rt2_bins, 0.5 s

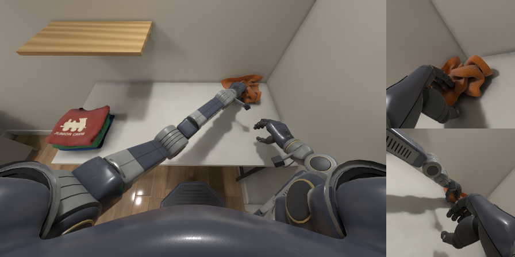R 361 -284 91, 40 20 -90, 90 12 42, 31, tips 15 24 125, 21 69 125, 4 69 125, -12 70 122, -28 72 109. L 641 -276 30, 36 -36 -86, -71 50 -50, 44, tips 15 -17 124, 21 -76 126, 4 -76 125, -13 -77 121, -27 -79 110. Base. Head 0 60. Camera 99 -2 585, 50 0 -87, 0 -100 0

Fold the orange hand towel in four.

0 128 128 128 128 128 128 173 128 128 128 128 128 128 128 128 128 128 128 128 128 128 128 126 129 125 137 139 127 171 128 123 128 128 135 128 128 133 128 128 133 128 128 131 128 128 128 128 128 128
